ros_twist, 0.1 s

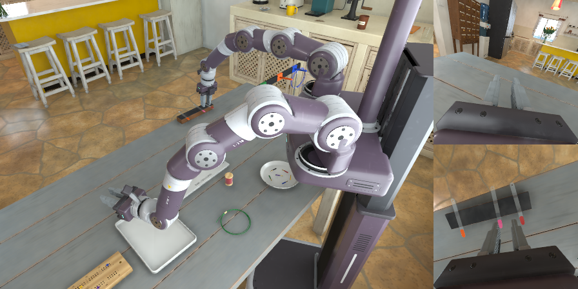R 581 -445 74, 14 -10 -99, -59 -81 0, 26. L 672 287 129, 97 -20 -13, -20 -98 3, 26. Base. Camera 162 775 812, 22 -75 -62, -96 -27 -2

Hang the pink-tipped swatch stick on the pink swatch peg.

right_twist: {linear: {x: 0.002, y: 0.007, z: -0.002}, angular: {x: 0.00, y: 0.00, z: 0.00}}
right_gripper: {position: 0.026}
left_twist: {linear: {x: 0.000, y: 0.000, z: 0.000}, angular: {x: 0.00, y: 0.00, z: 0.00}}
left_gripper: {position: 0.026}
cmd_vel: {linear: {x: 0.000, y: 0.000}, angular: {z: 0.00}}
